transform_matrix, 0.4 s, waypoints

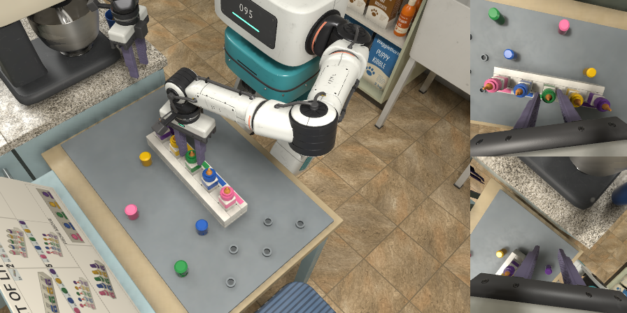R 360 -218 177, 0 0 -100, -87 -50 0, 48. L 411 91 115, 0 0 -100, 32 -95 0, 44. Base. Camera 745 640 1019, -38 -43 -82, -76 66 1
right matrix: 0.497 -0.868 0.001 0.360 -0.868 -0.497 -0.004 -0.218 0.004 0.001 -1.000 0.177; gripper: 0.048
left matrix: 0.948 0.318 0.002 0.411 0.318 -0.948 -0.003 0.091 0.001 0.004 -1.000 0.115; gripper: 0.044
base: 0.000 0.000 0.000

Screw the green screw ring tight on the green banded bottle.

right matrix: 0.496 -0.868 0.001 0.360 -0.868 -0.496 -0.004 -0.218 0.004 0.001 -1.000 0.177
left matrix: 0.343 0.939 0.000 0.410 0.939 -0.343 -0.003 0.091 -0.003 0.001 -1.000 0.115
